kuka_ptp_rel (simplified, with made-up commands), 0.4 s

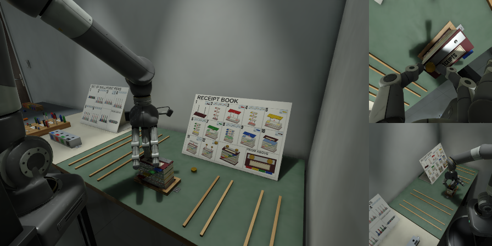R joints 7 -3 -37 131 -19 60 110, 310 -247 121, -1 0 -100, -98 -21 1, 30, tips 0 -28 176, 30 124 158, 0 25 178, -30 123 158. Torso joints 623. Base. Camera -286 -436 449, 93 7 -35, 7 -100 -3

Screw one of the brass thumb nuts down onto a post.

PTP_REL {A1 0.06, A2 0.25, A3 -0.06, A4 -0.20, A5 0.19, A6 -0.01, A7 -0.24}
GRIP(19.6)
SET_thumb({thumb_x 0.0, thumb_y 5.2, thumb_z 0.0})
SET_index({index_x 0.0, index_y 1.0, index_z -0.8})
SET_middle({middle_x 0.0, middle_y -4.7, middle_z 0.1})
